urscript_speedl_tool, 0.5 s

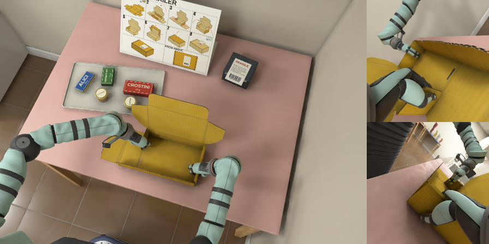R 58 1285 305, -1 100 0, -95 -1 30, 6, tips 13 36 104, 18 53 104, 3 56 104. L -166 1268 418, 5 99 13, -93 0 38, 0, tips 14 -32 103, 17 -41 104, 4 -41 105. Base. Camera 2080, 0 93 38, 100 0 0

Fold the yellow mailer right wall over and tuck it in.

speedl(in_tool([0.000, 0.000, 0.000, 0.00, 0.00, 0.00]), a=5) # right
rq_move(218) # right
set_thumb([-0.003, -0.036, 0.010]) # right
set_index([0.000, 0.015, 0.003]) # right
set_middle([0.000, 0.007, 0.000]) # right
speedl(in_tool([0.000, 0.000, 0.000, 0.00, 0.00, 0.00]), a=5) # left
rq_move(249) # left
set_thumb([-0.010, 0.064, 0.032]) # left
set_index([0.001, -0.046, 0.025]) # left
set_middle([-0.002, -0.031, 0.016]) # left
set_base([0.000, 0.000, 0.000])
